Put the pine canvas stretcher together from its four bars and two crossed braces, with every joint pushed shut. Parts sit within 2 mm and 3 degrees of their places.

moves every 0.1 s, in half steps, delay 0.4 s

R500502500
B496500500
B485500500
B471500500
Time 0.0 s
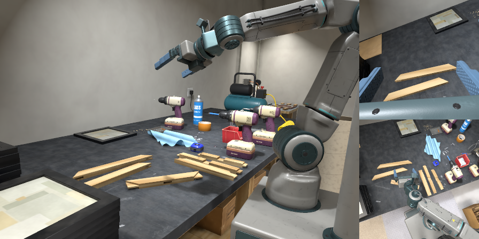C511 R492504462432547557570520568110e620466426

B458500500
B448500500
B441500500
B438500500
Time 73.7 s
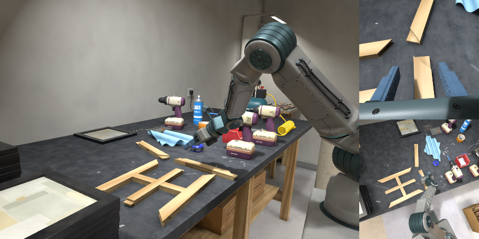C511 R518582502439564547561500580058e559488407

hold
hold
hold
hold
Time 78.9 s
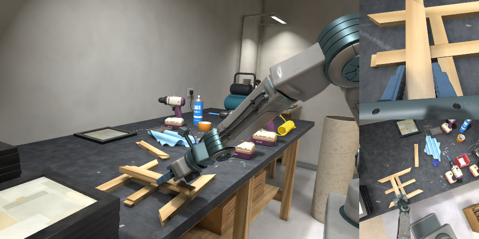C511 R487588432436564542555500584038e573494360

R440520426500496500500
R447534435
R465546458
R483554480
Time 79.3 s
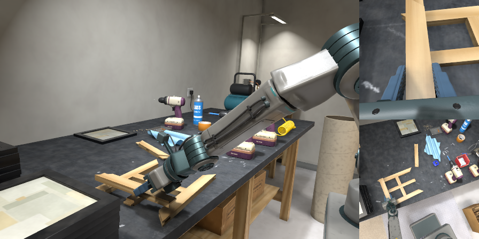C511 R473589415435564540553500585038e573498355

R497550495
R501540498
R502526501
hold
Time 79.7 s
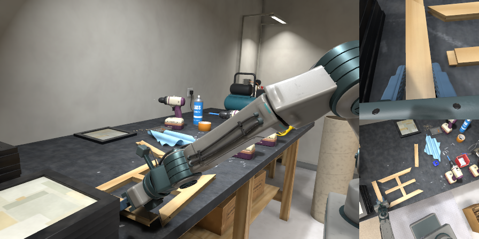C511 R465597405435565540552500586038e568507351

hold
R500506500
R502506501
R508508509500496500500
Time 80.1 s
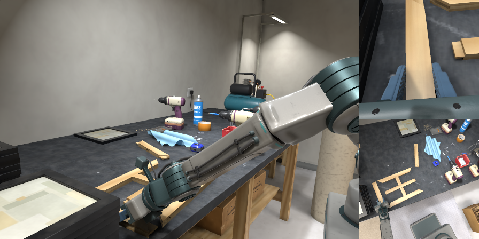C511 R465601405435564540552500586038e567511349

R515512519500494500500
R519510524500494500500
R520510526500494500500
R517512526500494500500
R517512526500496500500
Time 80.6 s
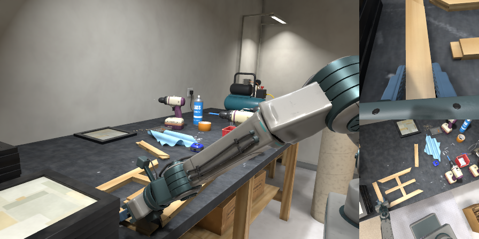C511 R467601407434564538550500587038e567510350

R513510522
R508510515
hold
hold
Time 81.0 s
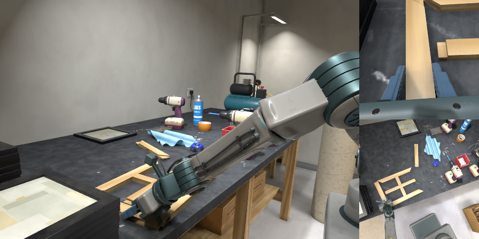C511 R470601412432564535546500589038e567508351

hold
R497510500
R496510502
R493510502
R495510503
hold
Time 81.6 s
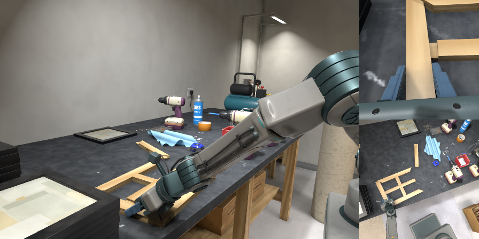C511 R471601413432564535546500589038e567508352

R499510504
R500510506500502500500
R503510508500506500500
R505510507500508500500
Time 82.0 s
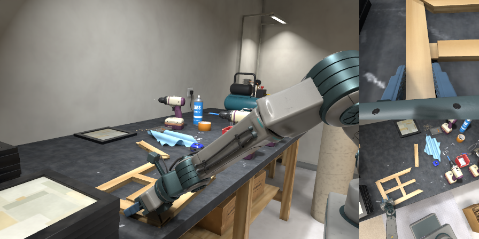C511 R471601414432564535546500589038e566508352

R506510508500508500500
R506510508500506500500
R508510509
R505510510500502500500
hold
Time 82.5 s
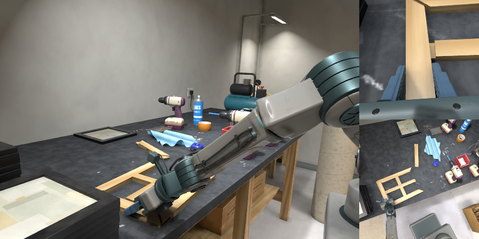C511 R471601415433564538550500587038e566509352

R502510504
hold
R502510504
R502510504498502499514
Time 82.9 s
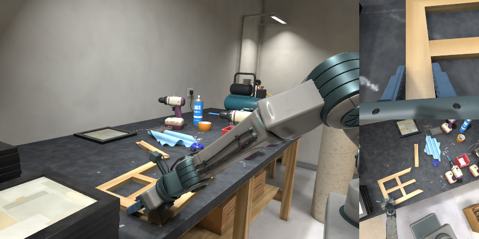C511 R472601416434564539551500586038e566509351

hold
R500508503500500500500
hold
R500502500
R499480507
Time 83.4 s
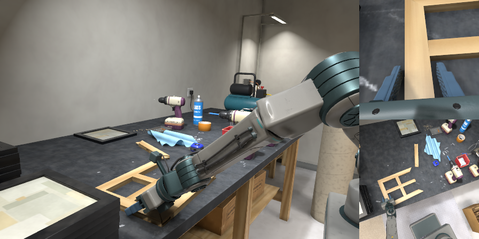C511 R472602417435565539552500585052e566508352

R501456520500502500500
R501456554500506500500
R499472587500508500506
R494490607502510501500
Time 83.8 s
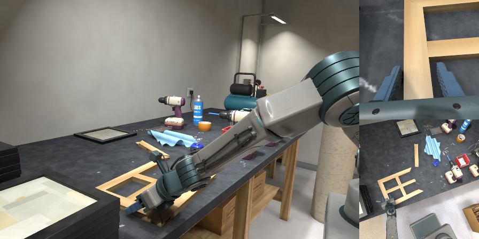C511 R472599417435564540552500586052e567507353

R495496610502510501500
R495498610502510501500
R496498611502510501500
R498500612502510501500
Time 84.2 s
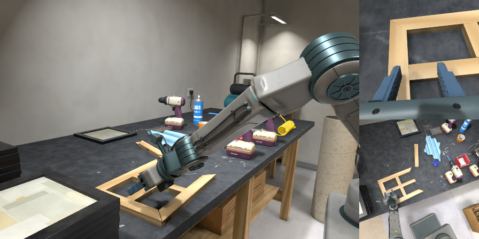C511 R472591433437564543556500583058e565500364

R497500609502508501500
R497500609500508500500
R497500609500510500500
R498500612502510501500
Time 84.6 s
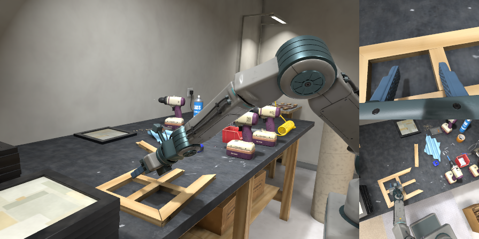C511 R471589457440563549562500578058e558500379

R497502609502510501500
R497500609502510501500
R497498609502510501500
R497500609502510501500
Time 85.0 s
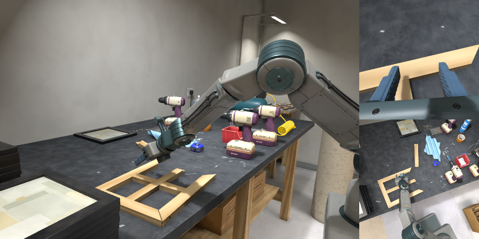C511 R470588480443563553568500574058e555500398

R497500609500510503500
R497500609499510502500
R497500609500508500500e515532598
R496500608502508501500e513544591
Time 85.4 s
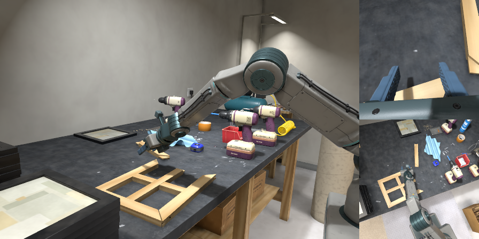C511 R469586503447562558573499568058e555503418

R494504604502508501500
R496500605502510501500
R497500601502510501500
R497502582502508501500
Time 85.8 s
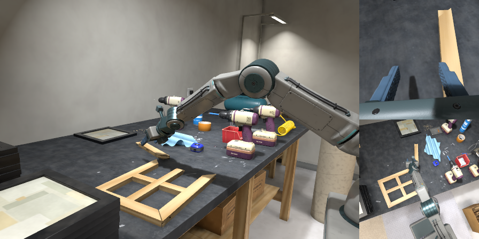C511 R469585527450561561578500563058e558510439

R499504562
R498504536502502501500
R499506513
hold
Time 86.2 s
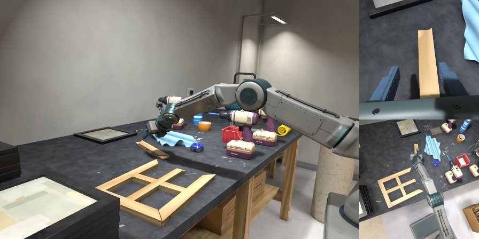C511 R468583548455561565582500557058e561524456

hold
hold
hold
R498508499
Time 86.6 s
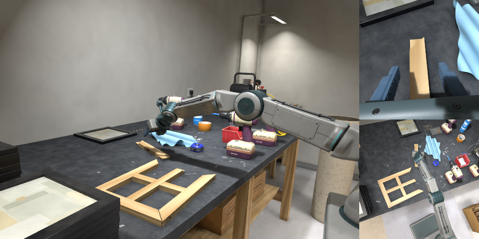C511 R468583553455560566582500557058e561530460

hold
R498508499
hold
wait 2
R510524485
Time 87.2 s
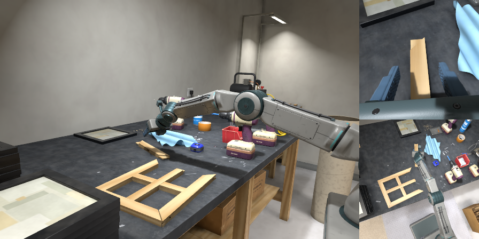C511 R468583552455560566582500557058e561530459

R522542469
R527554460
R526558461500502500500
R519558472
R512552484
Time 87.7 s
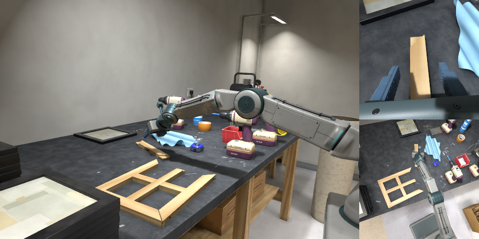C511 R470587549455560566582500557058e561525456

R505546494
R501540498
R498526499
hold
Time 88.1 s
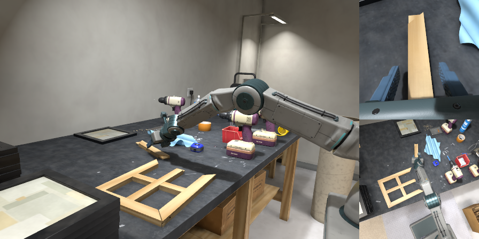C511 R474597543455560566583500556058e556522448

hold
R502508501500500500460
R500508500500500500460
R501508498500500500460
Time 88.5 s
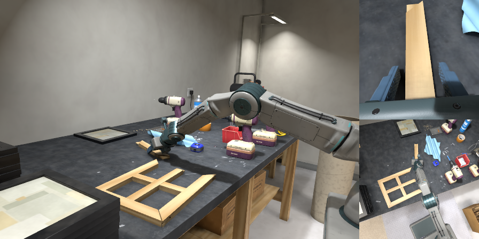C511 R474601543455560566583500556058e555525447

R501508498500500500490
R500508500500500500490
R500508500500500500490
hold
